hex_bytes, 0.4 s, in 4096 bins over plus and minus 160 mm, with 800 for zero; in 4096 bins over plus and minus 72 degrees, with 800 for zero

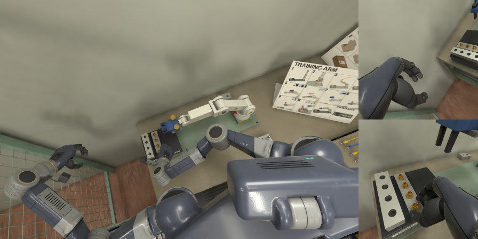R -233 963 230, -44 87 21, 42 0 91, 14, tips 16 27 124, 15 68 125, 7 43 69, -10 40 62, -22 40 57. L -512 702 144, 0 100 0, -10 0 -100, 34, tips 15 -22 124, 24 -71 125, 6 -71 125, -10 -40 66, -21 -39 60. Base. Camera 1065, -12 91 40, 99 13 0

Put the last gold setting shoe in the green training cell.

8757EB6D18287E77B6F9980F89D7E480F7957E37F78118038018017F48117F57F6800800800800800800A57800800800800800800800800800800800800800800800800800800
